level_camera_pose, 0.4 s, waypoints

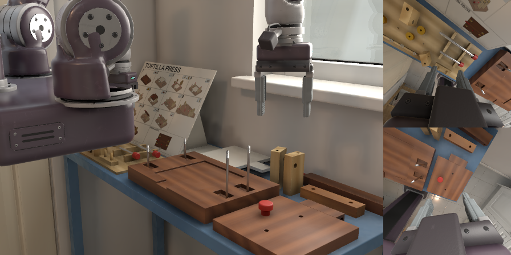R 173 162 798, 3 100 -1, 94 -3 -33, 74. L -211 263 1258, 1 100 -1, 86 -1 -51, 50. Base. Camera 409, 0 24 97, 100 1 0
R543540450503600499594497467074 L447566564501600499586499449050 B500500500

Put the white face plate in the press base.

R537540479504600502599495512063 L430576571499600499596500472044
